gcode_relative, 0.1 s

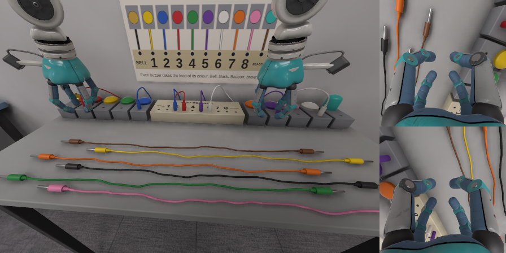R 474 -206 113, 8 -18 -98, -32 93 -19, 34, tips 0 -24 123, 23 0 123, 0 24 123, -24 0 123. L 508 302 110, 10 16 -98, 49 85 19, 34, tips 0 24 123, 24 0 123, 0 -24 123, -24 0 123. Base. Head 0 35. Camera 165 0 277, 82 0 -57, 0 -100 0

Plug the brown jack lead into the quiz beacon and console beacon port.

T1 G91 G1 X-6.8 Y-19.7 Z-0.1 A-3.0 B1.7 C2.2 S34.0
T2 G91 G1 X-5.9 Y6.5 Z0.3 A3.3 B1.4 C-1.9 S33.9
